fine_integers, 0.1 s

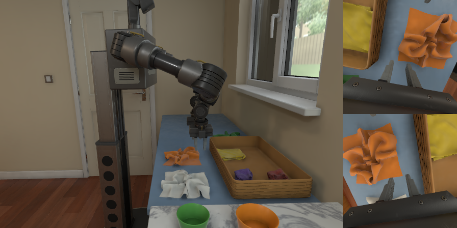R 387 -125 891, -1 14 -99, 100 9 0, 32. L 375 35 892, 2 -14 -99, -100 -9 -1, 32. Base. Camera 332 -1137 1299, -9 97 -22, 100 8 -2
38739,-12488,89078,-20554,-22400,-1430,3155,37467,3485,89153,22482,-20588,1601,3232,0,0,0

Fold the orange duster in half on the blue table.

37143,-13162,88483,-20617,-22427,-1214,3155,35766,3432,88478,22524,-20662,1420,3232,-2,0,0
